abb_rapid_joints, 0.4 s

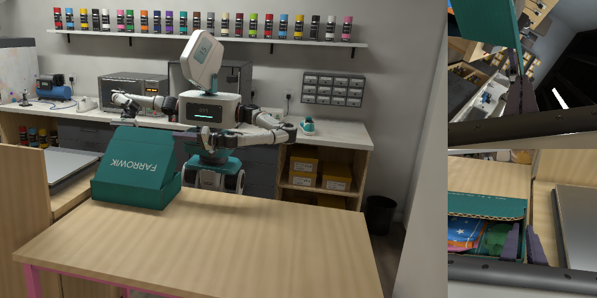R joints 131 82 -124 133 -122 59 61, 511 -321 187, 76 3 -64, 1 -100 -4, 15. L joints 82 49 -86 102 -4 35 39, 472 -21 277, 4 -100 0, 65 2 76, 2. Torso joints 330. Base. Camera 1939 622 747, -91 -26 -32, -28 96 4
T_ROB_R: MoveAbsJ [130.9,81.6,-124.3,132.8,-122.3,59.2,61.2], vmax, fine, tool0;
T_ROB_R: g_MoveTo 15.5;
T_ROB_L: MoveAbsJ [82.1,49.4,-86.2,102.2,-4.3,35.2,38.7], vmax, fine, tool0;
T_ROB_L: g_MoveTo 1.9;
Set_torso [330.1];
Set_base [0.0,0.0,0.0];

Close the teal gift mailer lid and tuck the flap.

T_ROB_R: MoveAbsJ [134.3,86.9,-121.3,133.7,-115.4,63.2,49.5], vmax, fine, tool0;
T_ROB_R: g_MoveTo 20.3;
T_ROB_L: MoveAbsJ [82.0,49.4,-86.2,102.2,-4.3,35.2,38.6], vmax, fine, tool0;
T_ROB_L: g_MoveTo 2.9;
Set_base [-0.2,0.0,0.0];
